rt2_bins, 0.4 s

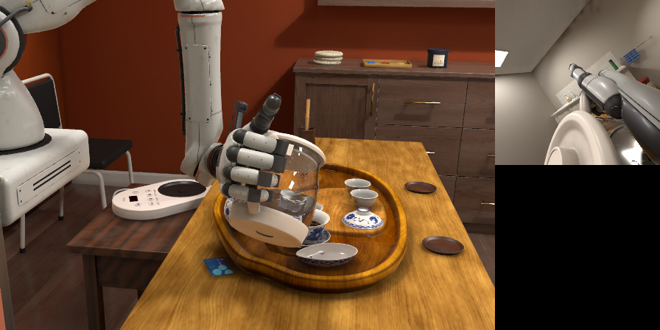R 31 -537 253, -32 -95 -4, -87 28 42, 0, tips 92 135 113, 31 60 82, 7 66 84, -18 75 96, -41 66 100. Camera -830 -568 517, 94 14 -30, 15 -99 1

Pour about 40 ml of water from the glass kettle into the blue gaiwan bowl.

0 117 146 134 110 74 135 255 128 128 128 128 128 128 128 128 128 128 128 128 128 128 128
